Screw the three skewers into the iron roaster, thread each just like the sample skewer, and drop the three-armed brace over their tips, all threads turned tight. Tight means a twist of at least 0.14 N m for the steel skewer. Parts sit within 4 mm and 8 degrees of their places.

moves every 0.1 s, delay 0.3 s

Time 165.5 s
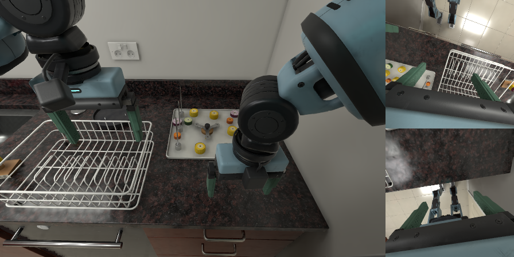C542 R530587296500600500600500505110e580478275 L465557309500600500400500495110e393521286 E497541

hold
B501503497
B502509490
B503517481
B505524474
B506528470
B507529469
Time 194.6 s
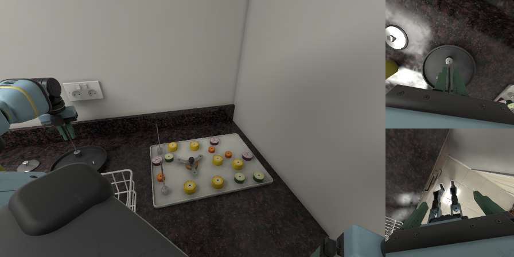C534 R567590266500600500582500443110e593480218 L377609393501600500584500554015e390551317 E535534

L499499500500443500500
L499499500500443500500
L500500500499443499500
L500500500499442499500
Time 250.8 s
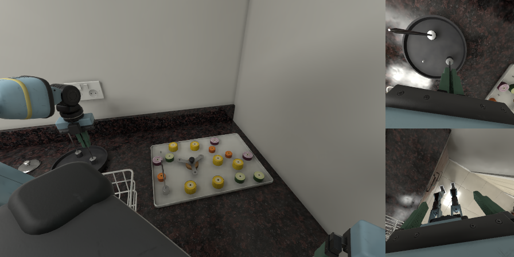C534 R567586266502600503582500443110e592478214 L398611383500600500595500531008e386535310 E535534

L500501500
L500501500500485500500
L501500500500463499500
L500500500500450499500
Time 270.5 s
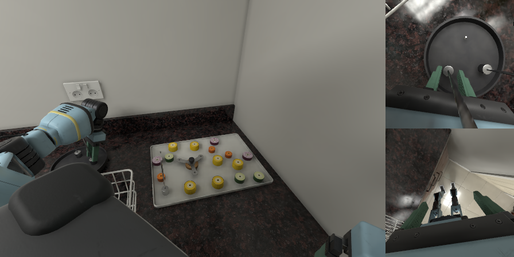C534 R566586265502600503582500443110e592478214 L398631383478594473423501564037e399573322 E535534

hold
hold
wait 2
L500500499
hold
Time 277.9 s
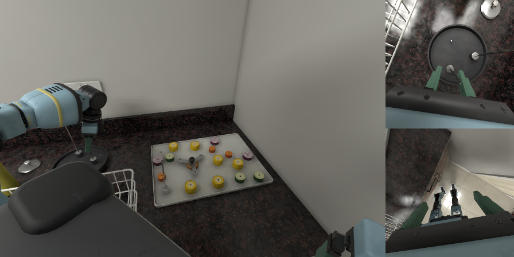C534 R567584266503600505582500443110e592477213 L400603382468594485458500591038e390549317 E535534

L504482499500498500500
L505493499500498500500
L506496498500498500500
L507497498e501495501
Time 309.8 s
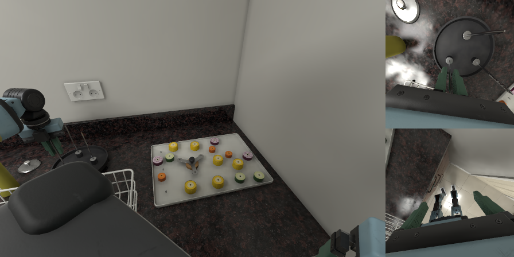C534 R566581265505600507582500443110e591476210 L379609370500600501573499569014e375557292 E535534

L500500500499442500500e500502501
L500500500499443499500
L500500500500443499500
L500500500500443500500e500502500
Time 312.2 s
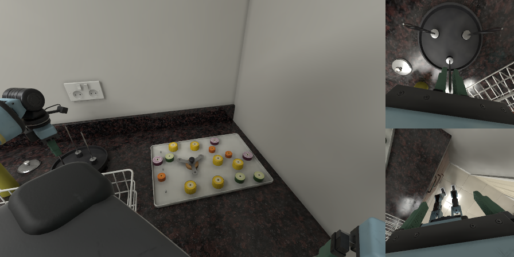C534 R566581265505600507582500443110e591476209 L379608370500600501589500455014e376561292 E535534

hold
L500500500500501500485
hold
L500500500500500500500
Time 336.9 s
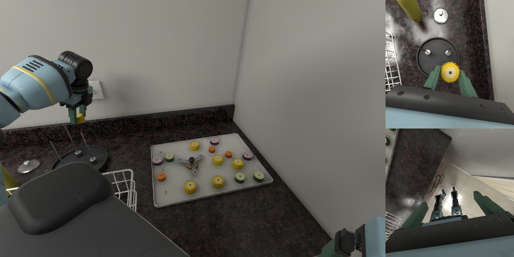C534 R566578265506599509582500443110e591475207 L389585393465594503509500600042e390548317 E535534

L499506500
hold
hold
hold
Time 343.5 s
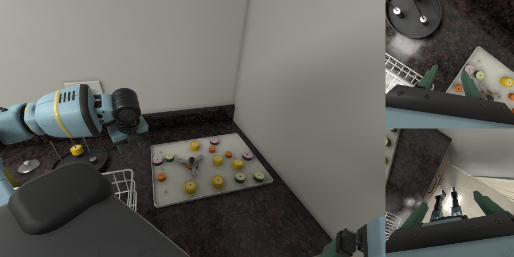C534 R566577264507599509582500443110e590475206 L457605367481593531586500550057e395551322 E535534

L550514484500518500500e532506522
L551514484500518499500
L550514483500518499500
L546517484500517500500
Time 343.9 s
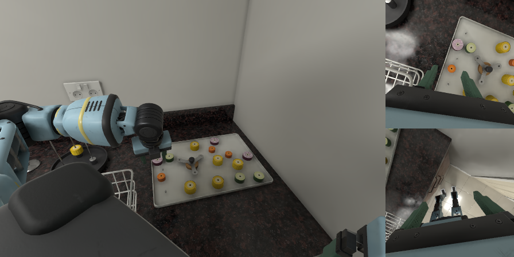C534 R566577264507599509582500443110e590475205 L479610360491593535597500525057e408553332 E535534

L539520487500514500500
L528523490500510500500
R500500500 L515521495500505499500
L505515499
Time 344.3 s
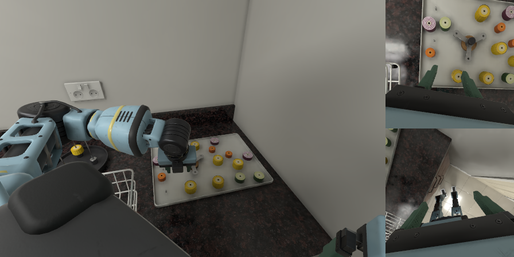C534 R566577265507599510582500443110e590475206 L500618353499593536600501500057e423557340 E535534

hold
L500502500
L500500500
hold
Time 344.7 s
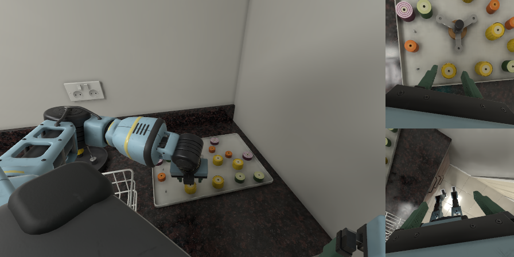C534 R566577265507599510582500443110e590475206 L504625352502593536600500496057e427561341 E535534

hold
hold
hold
L499500499
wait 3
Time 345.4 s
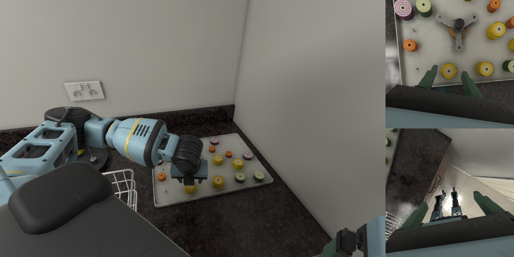C534 R566577265507599510582500443110e590475206 L504625352502593536600500496057e427561341 E535534

L500512499
L500523498e503506500
L500524499
L500517500
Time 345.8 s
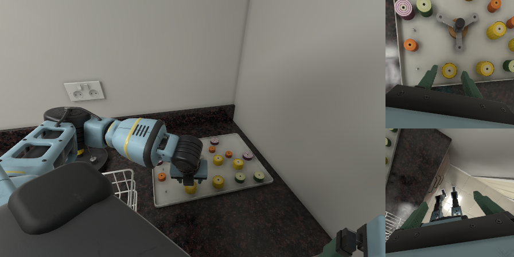C534 R566577265507599510582500443110e590475206 L503628351501593536600500496057e427561341 E535534

L500510499
hold
hold
hold
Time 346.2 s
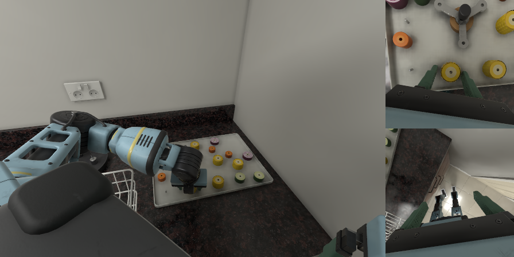C534 R566577265507599510582500443110e590475206 L503635351502593536600500496057e428564341 E535534

hold
L499500500499500500460
L499500500499500500460
L500500501500500500460
L500500501500500500490
L500492500500500500490
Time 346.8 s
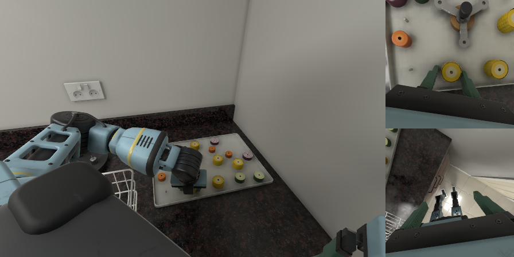C534 R566577265507599510582500443110e590475206 L503635351502593535600500496043e428564340 E535534

L498478500500500500490
L490466502500500500490
L477462505
L465464508
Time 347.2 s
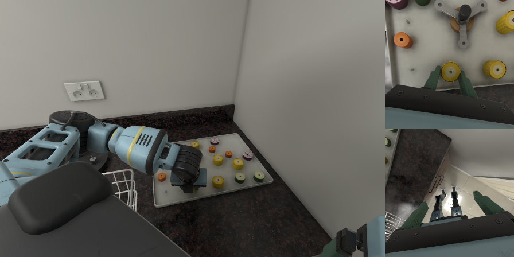C534 R566577265507599509582500443110e590475206 L503630351502593536600500496042e427562340 E535534

L457469510
L454474511
L453475511
L453476511
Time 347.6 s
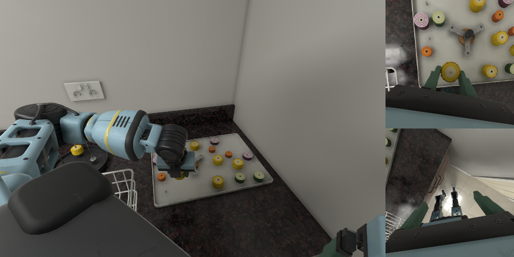C534 R566577265507599510582500443110e590475206 L486613355502594535600499496042e411555334 E535534

L453477511501501500500
L452478511
L451479512
L451480512
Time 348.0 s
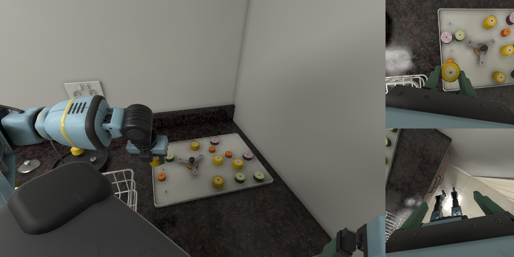C534 R566577265507599510582500443110e590475206 L465603360502593536600499495042e392550319 E535534

L451481512e478502465
L450483512
L449484512
L449485512
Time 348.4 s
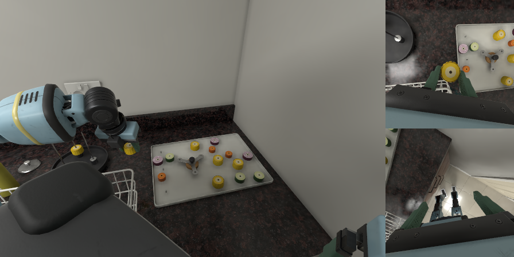C534 R566577265507599510582500443110e590475206 L444594365503593536600499495042e380549303 E535534

L449486512
L449488512e493504481
L448489513e495505485
L451492512e497502489
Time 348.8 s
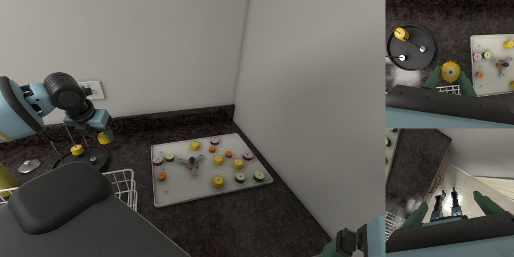C534 R566577265507599510582500443110e590475206 L421588370503593536600499495042e374549290 E535534

L456496510e498501492
L469503507
L484511504
L494512502
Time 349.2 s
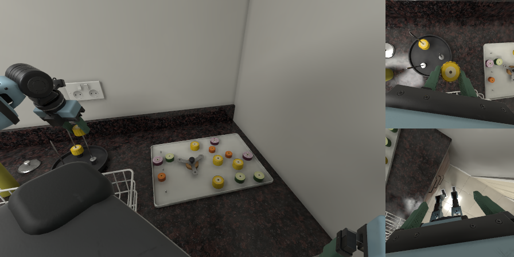C534 R566577264507599509582500443110e590475206 L400585375503594535600499495042e372550285 E535534

L499506501
hold
hold
hold
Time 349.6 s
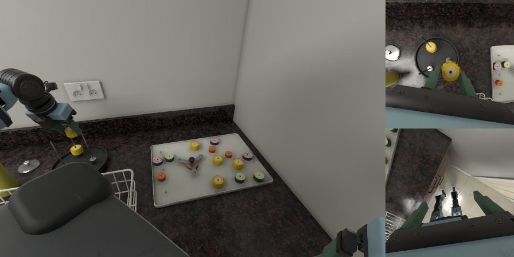C534 R566577264507599510582500443110e590475205 L398589376502593536600499495042e372551283 E535534

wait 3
L501499500
hold
L501499501
hold
L500500500
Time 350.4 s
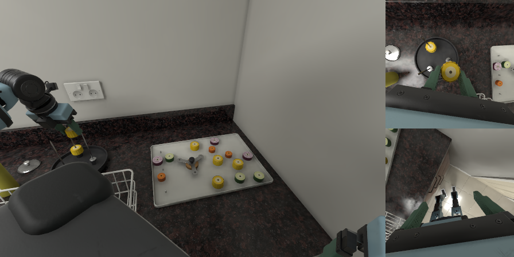C534 R566577264507599510582500443110e590475206 L398589376502593536600499495042e372550283 E535534

L500500501
L501501509
L501503518
L501506519
L501508514
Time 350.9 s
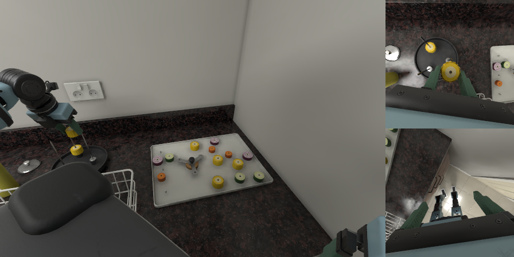C534 R566577264507599510582500443110e590475206 L398589376502593536600499495042e373550285 E535534

L501510507
L500513501
L500525500
L500539501e499504498
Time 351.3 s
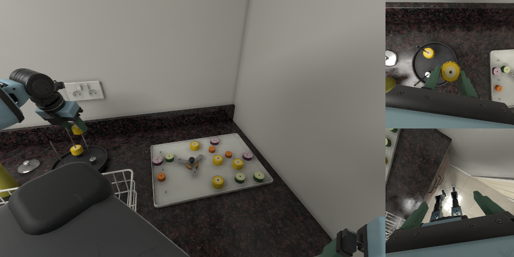C534 R566577264507599509582500443110e590475205 L399592383502594535600500495042e374550290 E535534

L500546501
L501547501
L501545501
L501540501
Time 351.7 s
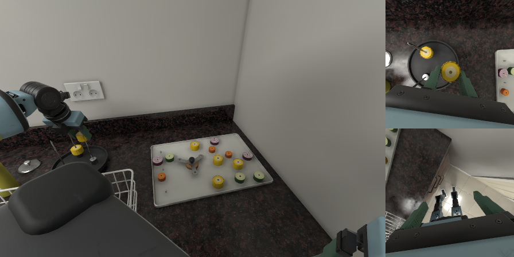C534 R566577265507599510582500443110e590475206 L399607384502594535600500495042e374551290 E535534

L501530501
L501520501
L501510501e501504502
hold
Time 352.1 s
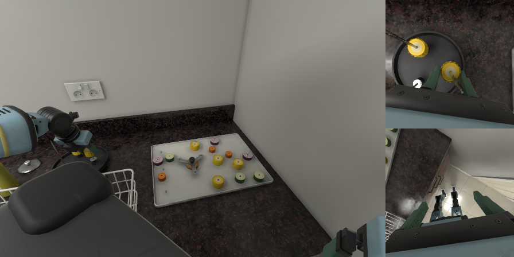C534 R566577265507599510582500443110e590475206 L399625384502593535600500495042e375550293 E535534

hold
hold
hold
R499496500501500499500 L500500501
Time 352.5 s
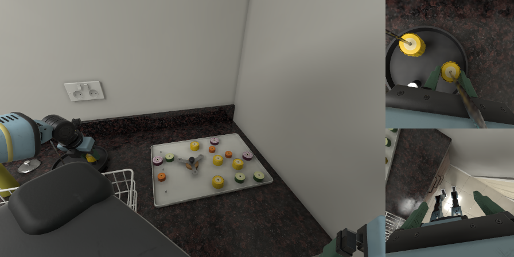C534 R566577264507599510582500443110e590475206 L399627383502593536600500495042e375551294 E535534

hold
hold
hold
R500497500501500500500
R500496500 L500500500
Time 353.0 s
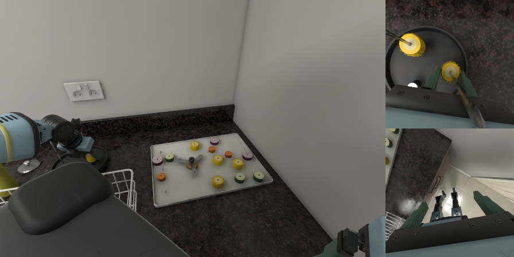C534 R566576264508599511582500443110e589474205 L399627383502593536600500495042e375551293 E535534

hold
hold
R500497500500500499500
hold
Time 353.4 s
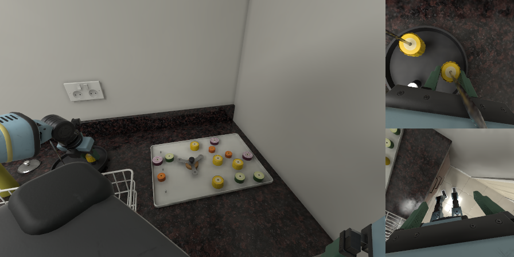C534 R566575264508599511582500443110e589474203 L399627383502593536600500495042e375551293 E535534

hold
hold
R500500500 L500500500500500500515
hold
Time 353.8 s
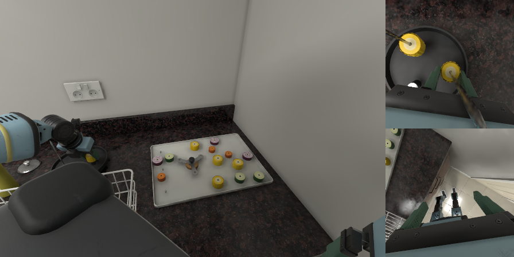C534 R566574264509599512582500443110e589474203 L399627383502593536600500495042e375551293 E535534

hold
hold
L500499500
L500487501
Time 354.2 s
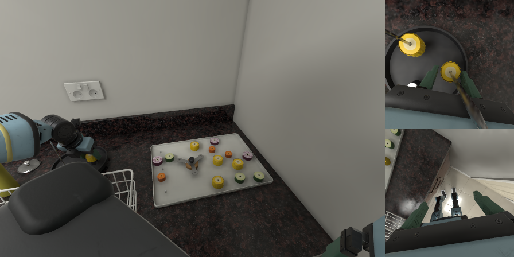C534 R565574264509599511582500443110e589474203 L399627383502593536600500495057e375551293 E535534

L501474501
L500461500
L500452499
L500447500e498501495
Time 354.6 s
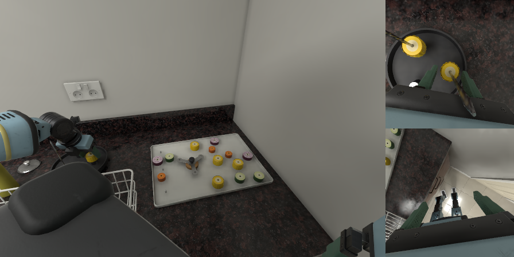C534 R565574264509599511582499443110e589474203 L399621383502593536600500495057e375551292 E535534

L500446500e500502500
L502448501e502499505
L506454502e503498509
L518470505500499501500
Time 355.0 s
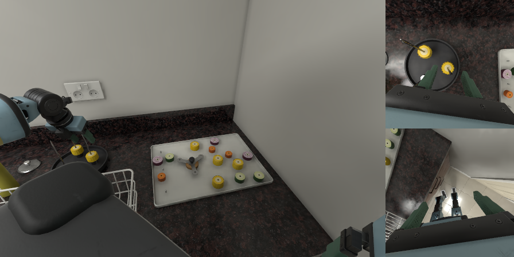C534 R566574264509599511582500443110e589474203 L399595383502593536600499495057e374551290 E535534

L533489509500498501500
L544507512499498500500
L549514514500497500500
L550517513500497500500
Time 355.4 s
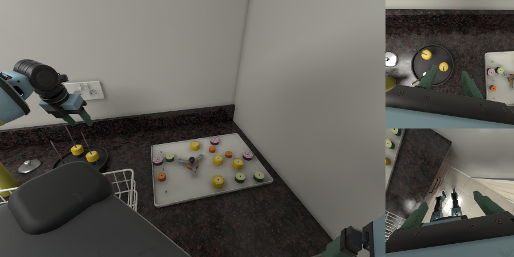C534 R566575264509599511582500443110e589474203 L410585386501593536600500497057e377549296 E535534

L550516512500498500500
L550516512500498500500
L550517513500498499500
L550517513500498499500
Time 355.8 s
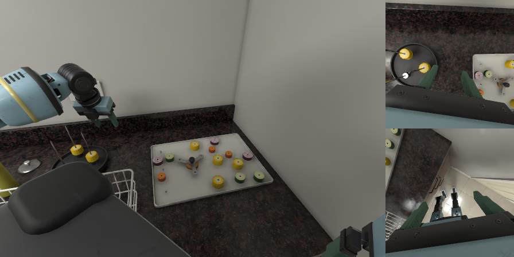C534 R566574264509599511582499443110e589474203 L429591391500593536600500500057e384549309 E535534

L550516513500497500500
L550516513
L550517512500498500500
L550517512500497500500e538502527
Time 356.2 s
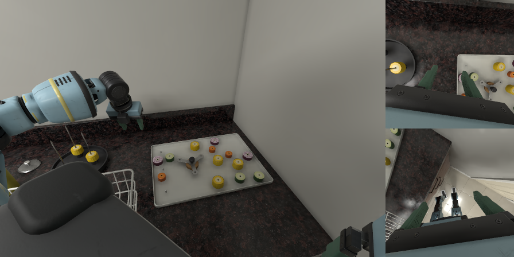C534 R566574264509599511582499443110e589474203 L454599398498594535600500505057e396550323 E535534

L550516513
L550515514501498500500
L550517512500497500500
L550516513
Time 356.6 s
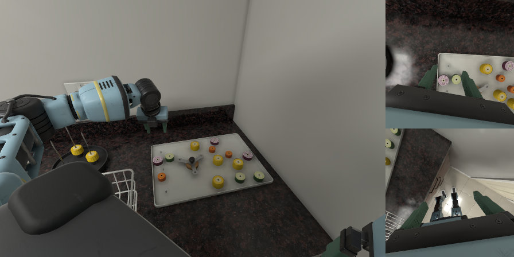C534 R566574264509599511582499443110e589474203 L473606402497594535600500507057e413551336 E535534

L550516513501498499500
L545521511501498499500
L537525509500498500500
L523524506
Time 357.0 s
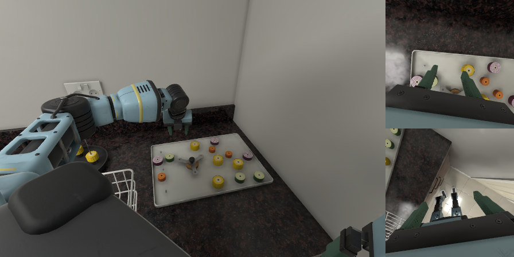C534 R566574264509599511582499443110e589474203 L498614408496594535599500512057e434555343 E535534

L510520503
L501512501
hold
L500500500
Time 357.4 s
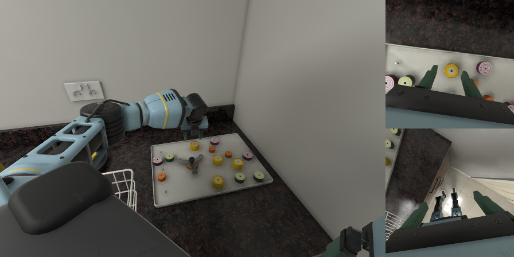C534 R566575264509599511582500443110e589474203 L506623411495594535599500513057e447560345 E535534

hold
hold
hold
hold
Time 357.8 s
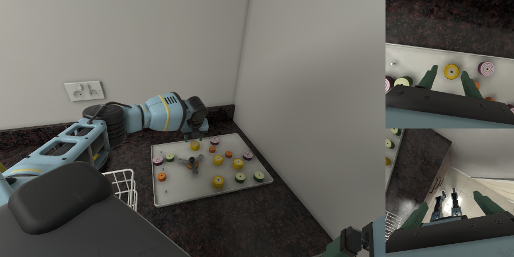C534 R566574264509599511582500443110e589474203 L506624411495594535599500513057e448561345 E535534

hold
hold
L499502500
L499503499e498497501
L499502499
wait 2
